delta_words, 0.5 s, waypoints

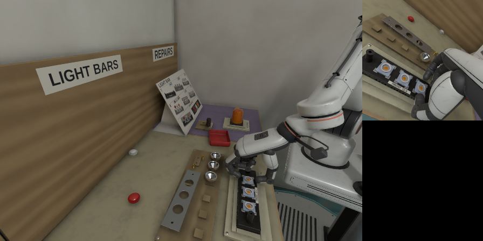R 219 437 423, 1 100 -1, -94 1 35, 25, tips 24 34 155, 24 99 156, 8 62 104, -14 59 89, -31 56 83. Base. Camera 471, 0 45 89, 100 0 0

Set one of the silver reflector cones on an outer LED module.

R left 60 up 34 away 10 close 1t500500500i500500500m500500501r500499504l501500502 B500500500
